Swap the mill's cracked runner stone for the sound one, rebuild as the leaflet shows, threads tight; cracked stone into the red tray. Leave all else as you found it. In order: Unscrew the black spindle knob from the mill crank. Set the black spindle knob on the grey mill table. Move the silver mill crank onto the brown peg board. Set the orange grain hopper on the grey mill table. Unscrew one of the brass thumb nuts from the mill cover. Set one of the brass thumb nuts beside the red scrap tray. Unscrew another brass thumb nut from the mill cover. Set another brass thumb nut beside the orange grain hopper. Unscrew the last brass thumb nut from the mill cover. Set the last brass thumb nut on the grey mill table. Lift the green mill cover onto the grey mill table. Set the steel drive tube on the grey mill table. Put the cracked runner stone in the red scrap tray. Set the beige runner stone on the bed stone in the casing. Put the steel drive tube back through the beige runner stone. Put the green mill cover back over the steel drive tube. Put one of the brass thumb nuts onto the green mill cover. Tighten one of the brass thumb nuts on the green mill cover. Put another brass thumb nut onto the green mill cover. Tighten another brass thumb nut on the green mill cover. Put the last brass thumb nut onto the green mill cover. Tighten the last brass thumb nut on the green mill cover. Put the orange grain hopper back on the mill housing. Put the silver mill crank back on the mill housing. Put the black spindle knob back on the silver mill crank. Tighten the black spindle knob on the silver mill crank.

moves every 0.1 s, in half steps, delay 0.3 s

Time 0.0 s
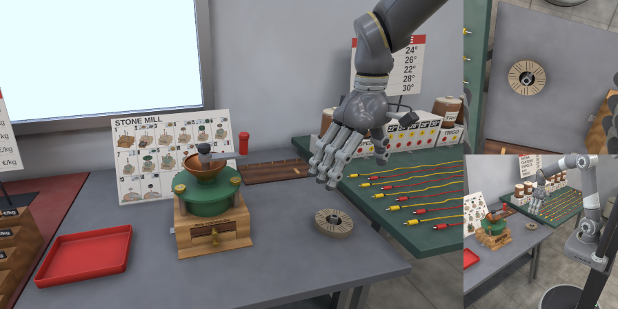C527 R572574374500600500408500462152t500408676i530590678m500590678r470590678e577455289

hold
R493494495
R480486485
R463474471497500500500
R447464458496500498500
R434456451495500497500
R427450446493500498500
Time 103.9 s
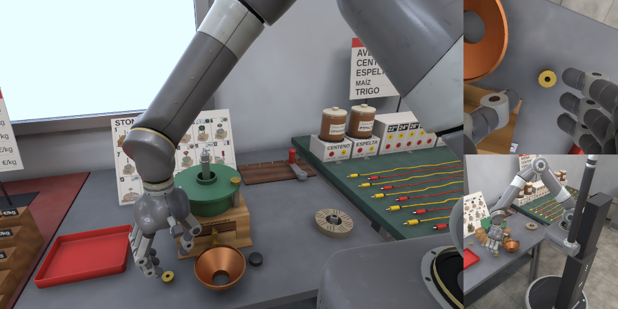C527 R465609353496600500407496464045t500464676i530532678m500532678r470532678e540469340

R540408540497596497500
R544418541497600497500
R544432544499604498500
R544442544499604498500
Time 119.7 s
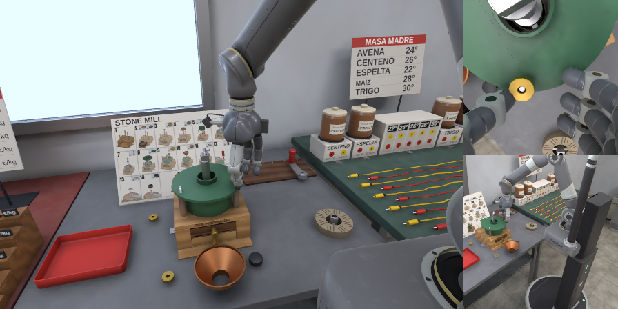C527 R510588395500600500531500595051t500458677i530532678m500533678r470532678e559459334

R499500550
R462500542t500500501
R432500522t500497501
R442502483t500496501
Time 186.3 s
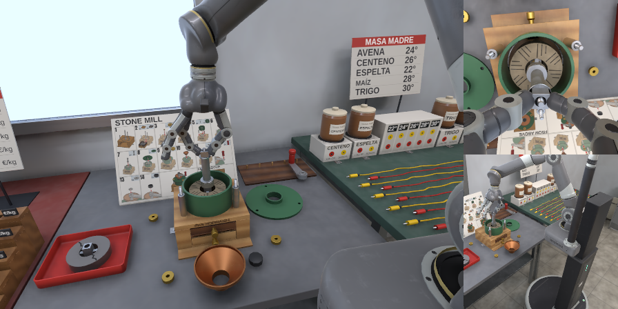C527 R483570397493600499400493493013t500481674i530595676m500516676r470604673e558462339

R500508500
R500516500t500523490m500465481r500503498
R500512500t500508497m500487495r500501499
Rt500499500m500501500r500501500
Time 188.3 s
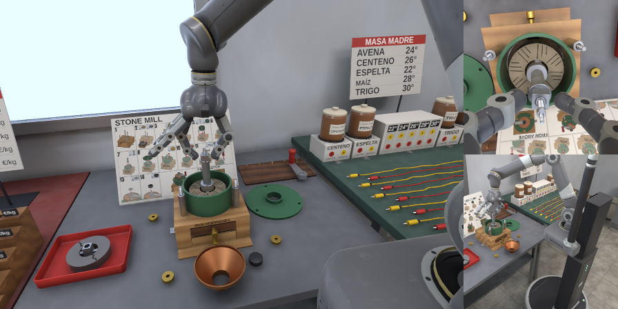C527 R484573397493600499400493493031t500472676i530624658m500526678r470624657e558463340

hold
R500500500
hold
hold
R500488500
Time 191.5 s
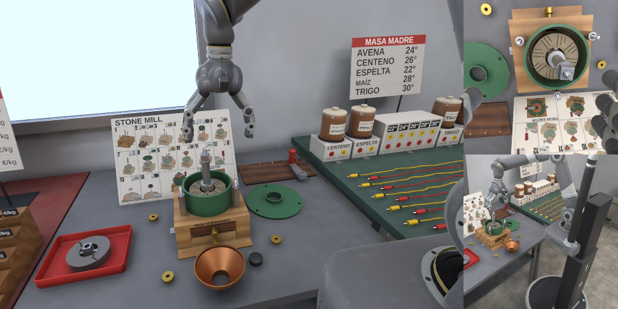C527 R499560405494600499401494490126t500423676i530573678m500572678r470572678e566459335

R561576530500496497500t500508499i500488500m500488500r500488500
R557590528502496499500t500509499i500490500m500490500r500490500
R553596527502496499500t500510499i500495500m500495500r500495500
R550594524502496499500t500510500i500496500m500497500r500497500
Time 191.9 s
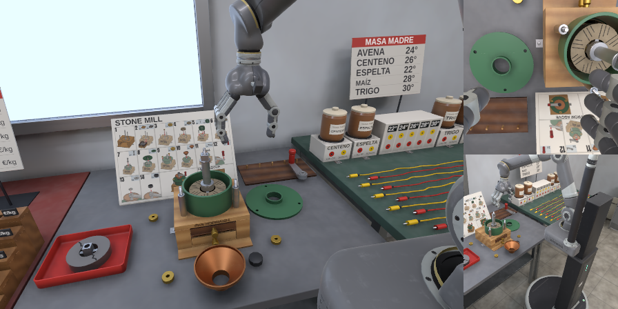C527 R515568413496600499401495486105t500430677i530558678m500558678r470558678e570461340

R549596522502496499500t500511500i500498500r500498500
R545598523t500503501i500497500m500497500r500497500
R542598520502498499500t500516499i500490499m500490499r500490499
R538590518502496499500t500504500i500500499m500499500r500499500
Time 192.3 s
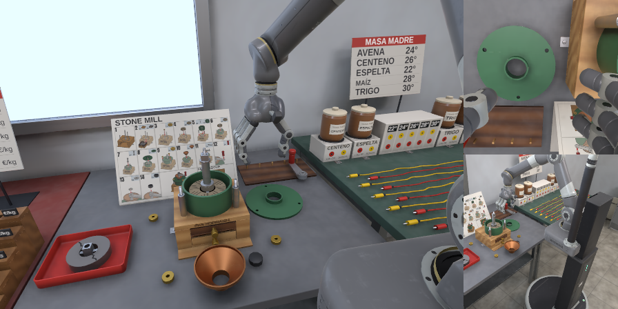C527 R525587418497600499402496483089t500439676i530551678m500551678r470552678e572465347

R529568513t500512499i500496500m500495500r500495500
R520544509t500497500i500505500m500505500r500505500
R509522505t500497500
Ri500504500m500504500r500504500
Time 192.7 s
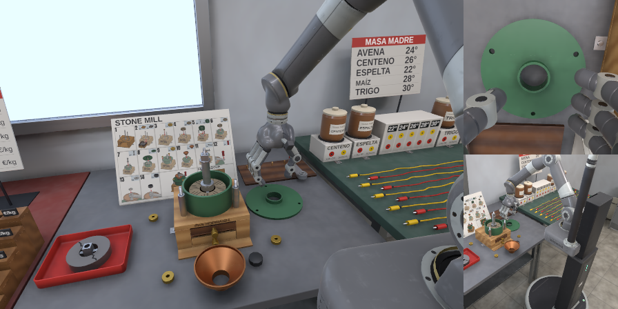C527 R535610423497600499402497480073t500450676i530546677m500546678r470546678e574476360

hold
hold
R502512499
R503528500
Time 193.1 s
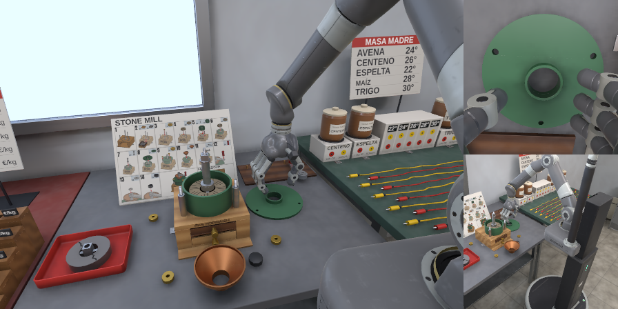C527 R537614424497600499402497480078t500449676i530549678m500549678r470549678e575477362

R501542502
R500550500
R500542500
R500528500
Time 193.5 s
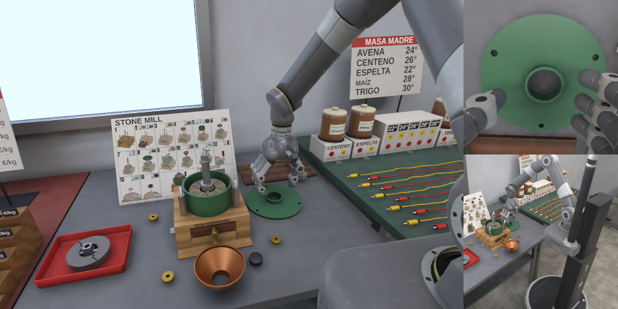C527 R537617424497600499402497480078t500448676i530550678m500550678r470550678e574479363

R500514500
hold
hold
Rt500504500i500496500m500496500r500496500
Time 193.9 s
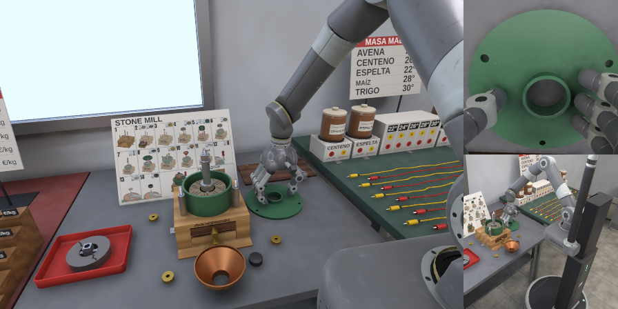C527 R537626424497600499402497480078t500448676i530550678m500550678r470550678e573484368

Rt500512500i500488500m500488500r500488500
Rt500512500m500488500r500488500
Rt500512500i500488500m500499500r500488500
Rt500512500i500488500m500502500r500488500
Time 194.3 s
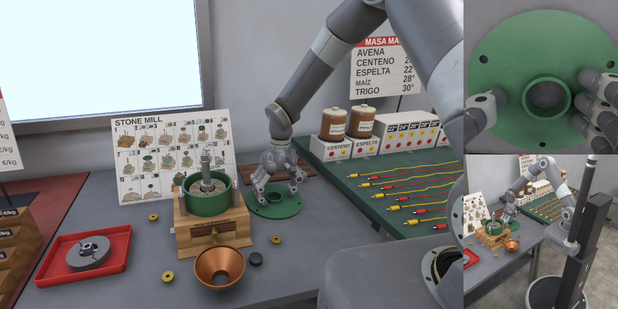C527 R537626424498600500402498480077t500449676i530548678m500548678r470548678e573484368

Rt500512500i500489500r500488500
Rt500512500i500489500r500488500
Rt500512500i500501500r500495500
Rt500506498i500497499m500496499r500497499
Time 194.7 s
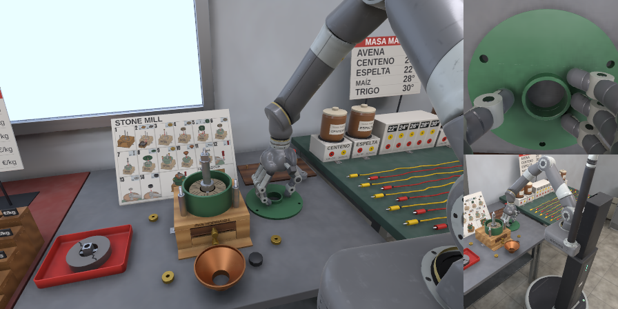C527 R537626424498600500402498480064t500459676i530533678m500546678r470533678e573483368

R502504499t500519493i500489497m500487498r500490496
Rt500532486i500479494m500479497r500480493
Rt500536483i500478493m500478496r500478492
Rt500538483i500477493m500476496r500477493
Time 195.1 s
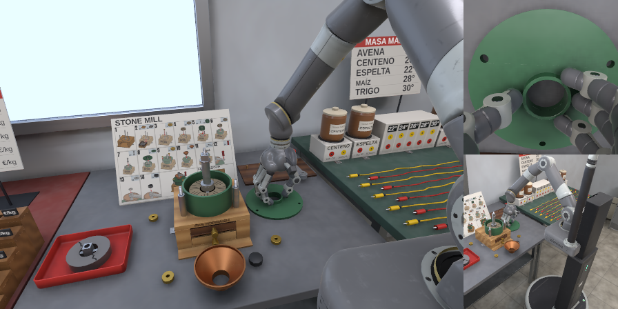C527 R537626424498600500402498480056t500467676i530531678m500546678r470529679e573483367

hold
Rt500537483
hold
hold
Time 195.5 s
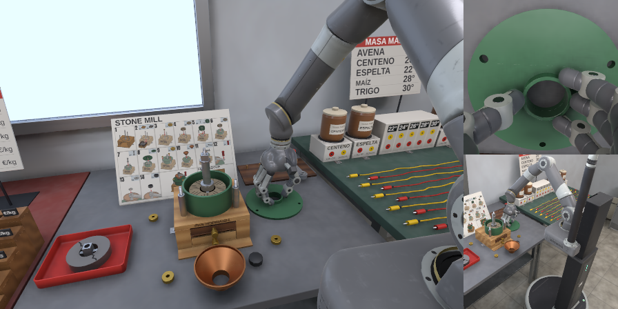C527 R537626424497600500402497480051t500469675i530528678m500544678r470526678e573484368

R500486497
R497464497
R489434496
R481410490
R473400486
R467398485
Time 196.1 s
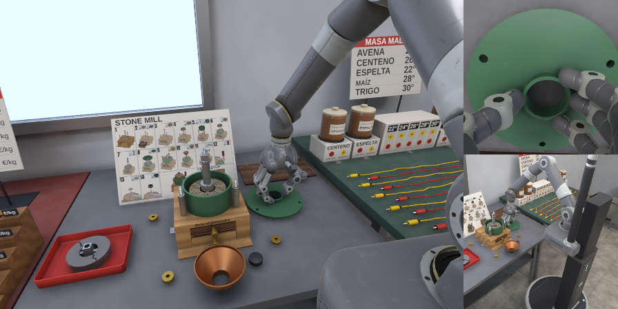C527 R537623424497600499402497480051t500469675i530528678m500544678r470525678e573482366

R462398482
R459398482
R458400480
R455402480
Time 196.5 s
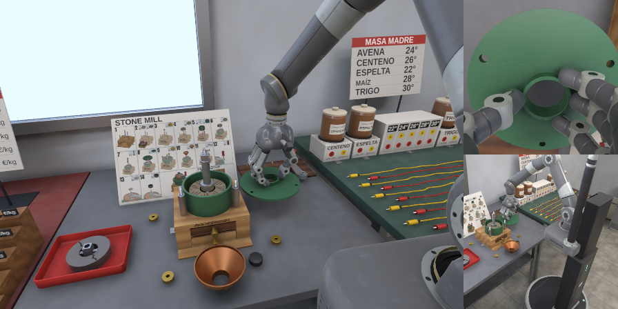C527 R531601420497600500402497480051t500469675i530528678m500544678r470525678e573469353

R453406477
R450406476
R449406475
R444410473
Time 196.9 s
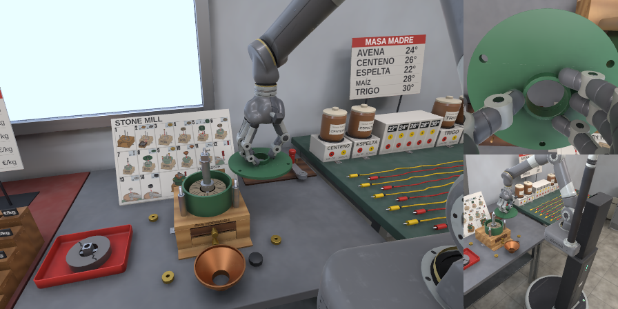C527 R521580416497600500402497480051t500469675i530528678m500544678r470525678e570462342

R436426469
R426446463
R415470459
R412490456
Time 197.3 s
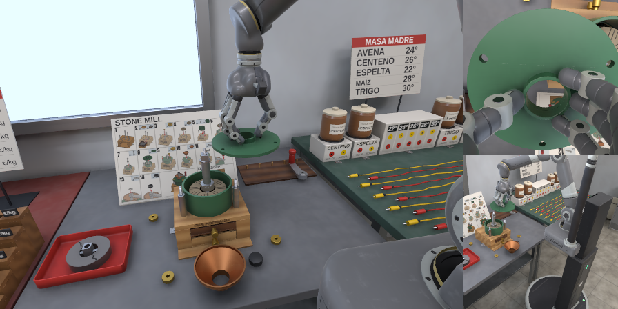C527 R510561410497600500402497480051t500469675i530528678m500544678r470525678e567458335

R424508461t500537484i500477492m500476495
R443520472
R469538484
R489554493
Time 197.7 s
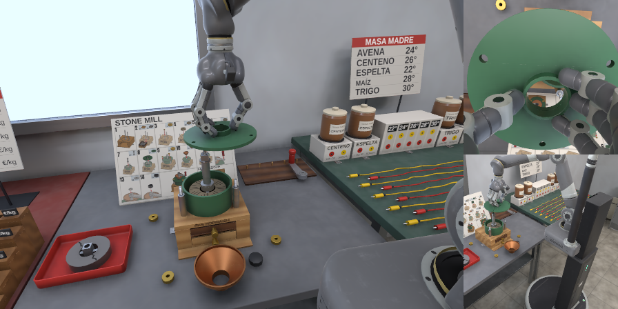C527 R491556400498600499402498480051t500469675i530528678m500544678r470525678e561460335

R500570500
R503578500
R502564499
R502540499
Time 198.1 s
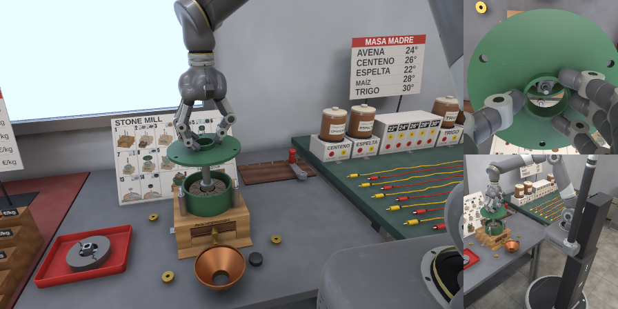C527 R485567398498600499402498480051t500469675i530528678m500544678r470525678e557463340

R502516499
hold
hold
hold
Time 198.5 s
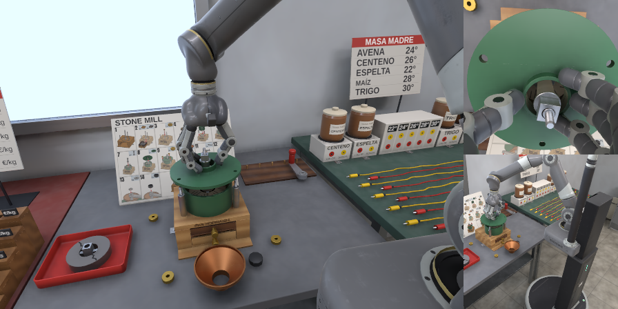C527 R485580398498600499402498480051t500469675i530528678m500543678r470525678e556465343

hold
R501498502
R500500500
R500504500
R502508499
R502510499
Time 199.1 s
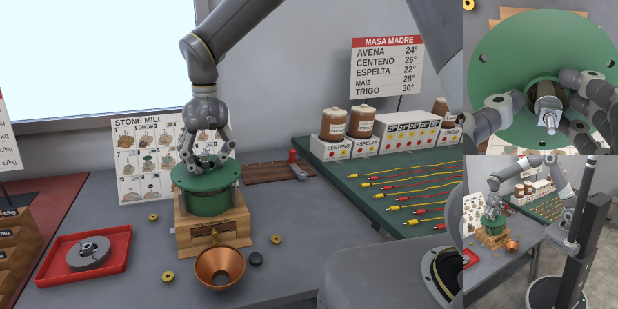C527 R485580398497600500402497480051t500469675i530528678m500543678r470525678e556465344

R502508499
R500502500
hold
hold
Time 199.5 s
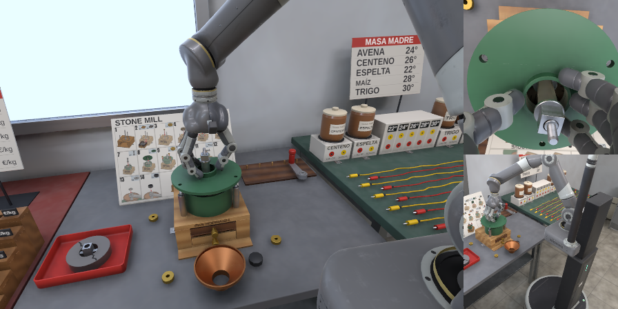C527 R485583398498600499402497480051t500469675i530528678m500543678r470525678e555466345

hold
R502506499
R502518499
R500520500
R500518500t500528489i500482494m500482496r500484494
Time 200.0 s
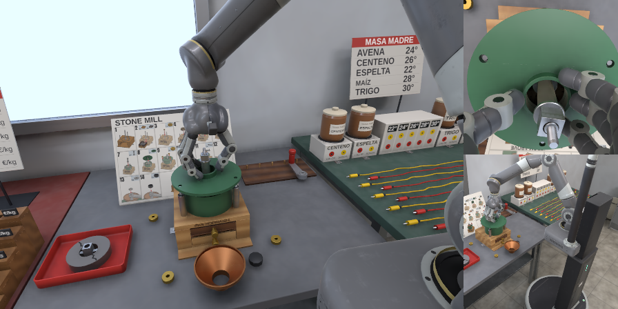C527 R485584398497600500402497480051t500469675i530528678m500543678r470525678e555466345

R502510499t500510497i500494498m500494499r500494498
Rt500499500i500501500m500501500r500501500
Rt500498500i500502500m500502500r500502500
Rt500497500i500503500m500503500r500503500
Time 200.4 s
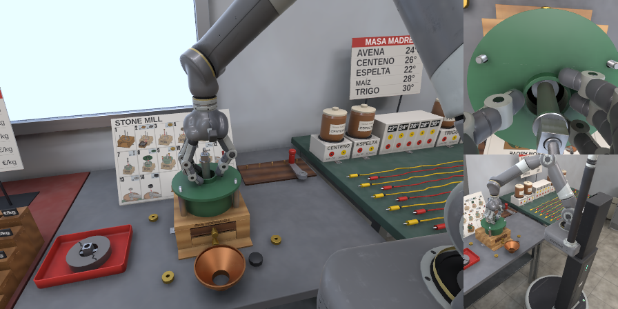C527 R485588398497600500402497480051t500469675i530528678m500543678r470525678e554468347

Rt500497500i500504500m500504500r500504500
Rt500486501i500517500m500512500r500519500
Rt500482501i500522500m500515500r500527499
Rt500481501i500516500m500510500r500521500
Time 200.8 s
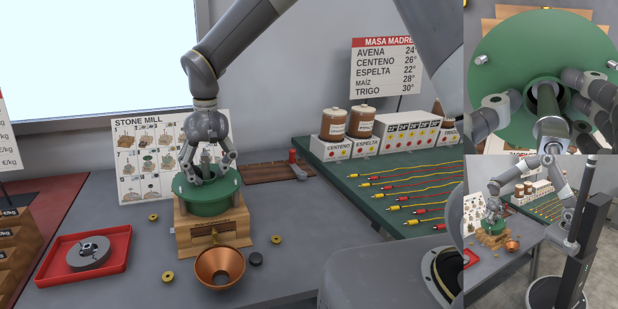C527 R485588398497600500402497480058t500465675i530532678m500547678r470529678e554468347

Rt500484500m500502500r500509500
Rt500488500m500496500r500499500
Rm500494500r500498500
Rm500493500
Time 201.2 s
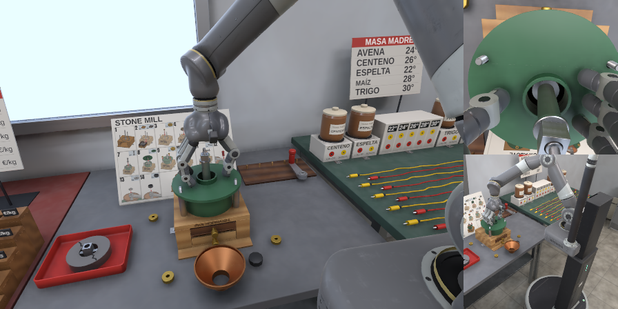C527 R485588398497600500402497480088t500448676i530550678m500559678r470553678e554468346

Rt500499500
Rt500501500
Rt500502500m500498500
Rt500503500
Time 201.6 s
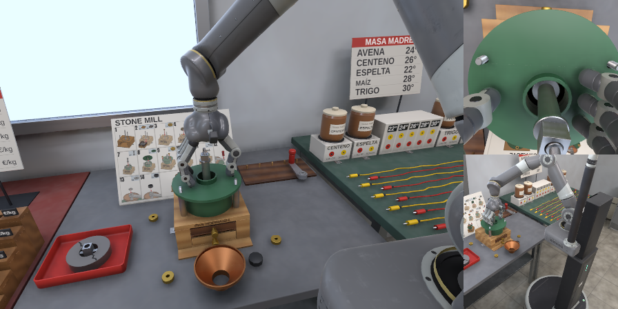C527 R485588398497600500402497480088t500441676i530551678m500552678r470551678e554468347

Rt500504500
Rt500505500
Rt500505500
hold
Rt500504500
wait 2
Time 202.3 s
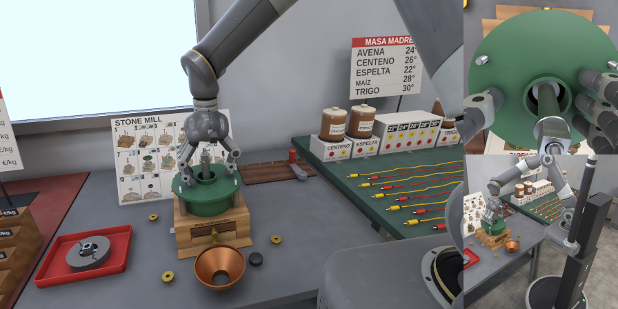C527 R485588398498600500402497480081t500447676i530551678m500551678r470551678e554468346

hold
R500482500
R500460500
R500430500t500499500
R500410500
R500402500
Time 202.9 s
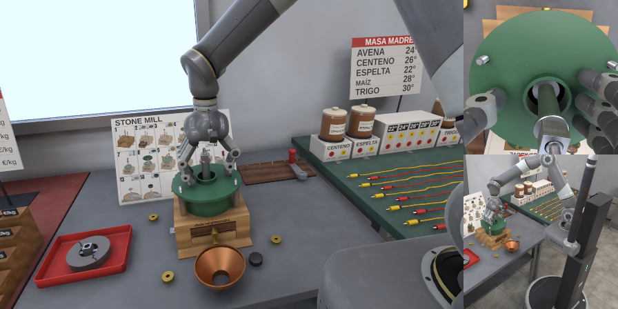C527 R485587398498600499402497480079t500448676i530551678m500551678r470551678e554467346

R497408500500502500500t500504500i500496500m500496500r500496500
R484434503500508500500t500512500i500488500m500488500r500488500
R467462504497518500500i500488500m500488500r500488500
R441484507497532500500t500512500i500488500m500488500r500488500
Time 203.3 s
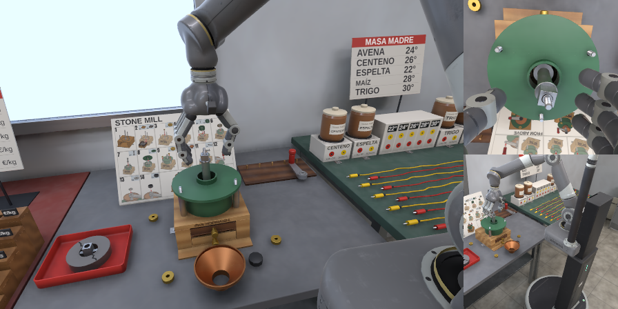C527 R485566398497600500402497480079t500448676i530551678m500551678r470551678e558461337

R419498512500544500500t500512500i500488500m500488500r500488500
R407516509500550500500t500510498i500495499m500495499r500495499
R405534510500552500500t500502500i500497500m500497500r500497500
R414558511501548502500t500506499i500497499m500496499r500497499
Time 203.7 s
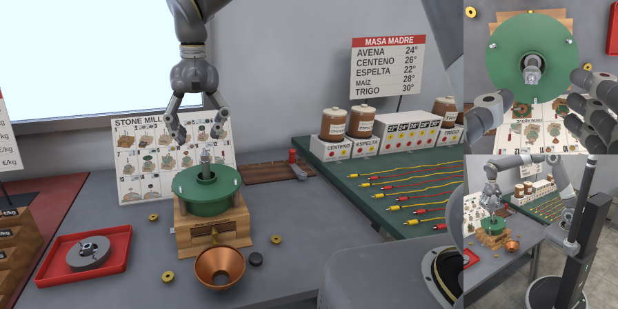C527 R478558399497600500400497494058t500458676i530539678m500539678r470539678e554463339

R425578510501542502500t500518495i500489498m500489498r500489498
R431586507501538502500t500503500i500498500m500498500r500498500
R432586509501536502500t500513497i500492499m500493499r500492499
R444582507503532503500t500492503i500503501m500504501r500503501e452556521
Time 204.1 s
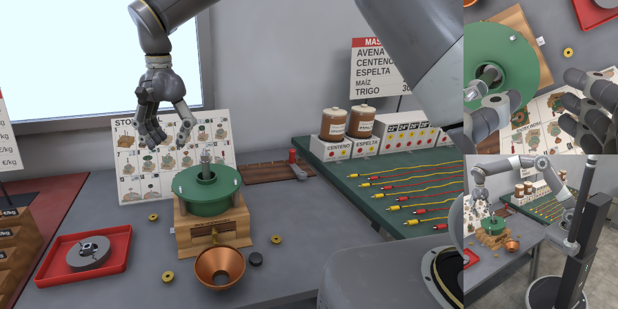C527 R456568401497600500407497535041t500467675i530532678m500532678r470532678e535477347

R457578504503524503500e466548518
R474584503501514502500m500504501r500504501
R484596503501508502500
R491604502501506502500
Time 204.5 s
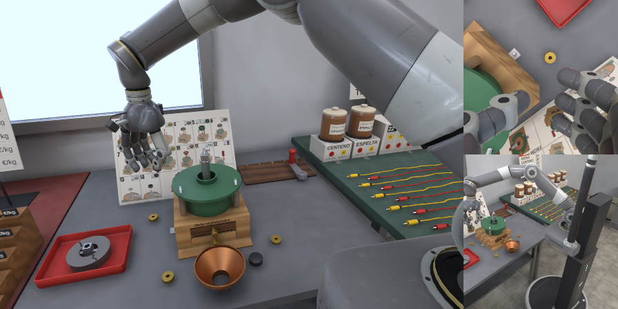C527 R443586402498600501419498558029t500475674i530527677m500527677r470527677e523490352

R494598502
R496576501503502503500
R498550501
R502522499
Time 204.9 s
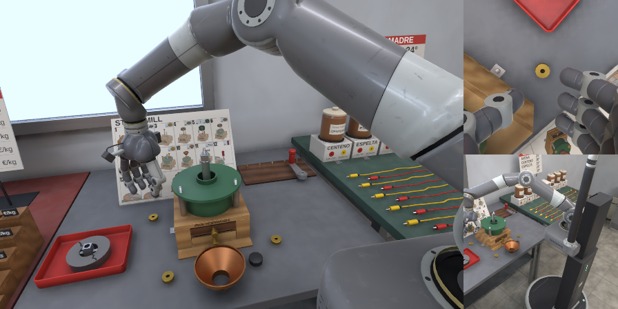C527 R439605403498600502423498564038t500468676i530529678m500530678r470530678e519498354

R502508499
R501500502500500500500
hold
hold
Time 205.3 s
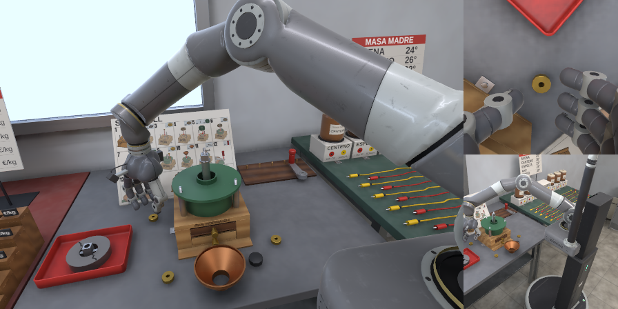C527 R439617403497600503424496564039t500468676i530529678m500530678r470530678e516503356

R500510503
R498524504
R498540504
R500546503
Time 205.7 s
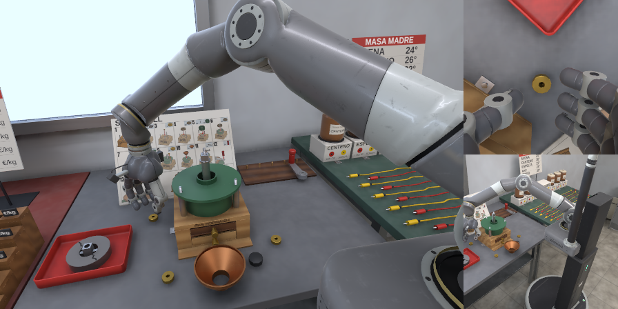C527 R439617403497600502424496564039t500468676i530529678m500530678r470530678e516504356

R500538500
R500526500
R500512500
hold
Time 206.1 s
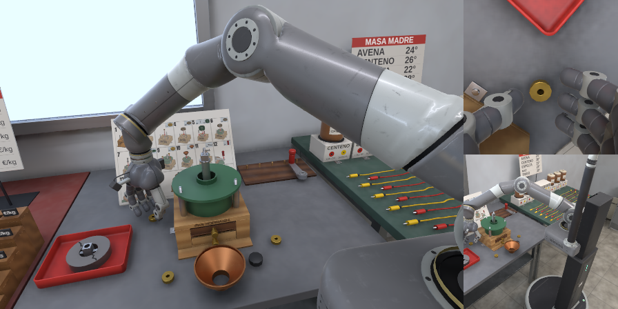C527 R438626404498600502424497564039t500468676i530529678m500530678r470530678e514510358

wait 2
Rt500504500i500497500m500496500r500496500
Rt500511500i500489500m500489500r500489500
Rt500503499i500499500m500499500r500499500
Rt500506499i500498500m500498500r500498500
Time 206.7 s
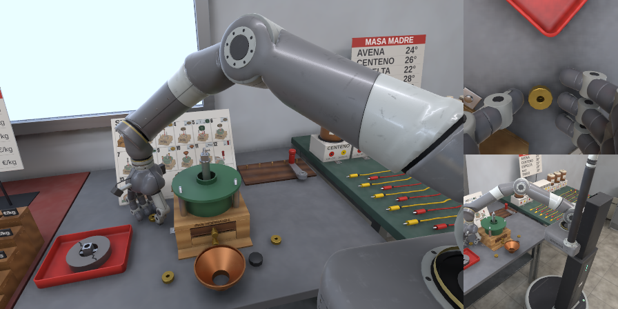C527 R438628404498600502424497564038t500468676i530529678m500530678r470529678e514511358

Rt500506498i500498499m500498499r500498499
Rt500506499m500496499
hold
hold
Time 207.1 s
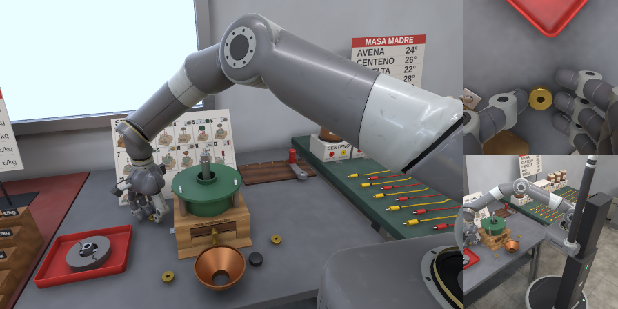C527 R438628404498600502424497564027t500475675i530525678m500525678r470525678e514511358

hold
Rm500496499
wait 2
R500484500
R501462502
R506434501500496500500
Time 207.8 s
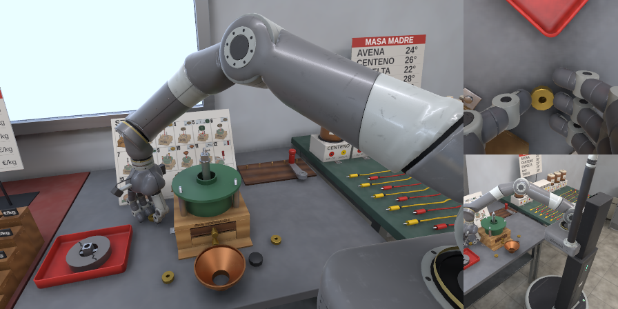C527 R438628404497600502424497564024t500477675i530522677m500524678r470522677e514511358

R510414502500492500500
R511402504500488500500
R514398504500486500500
R514402504499484498500
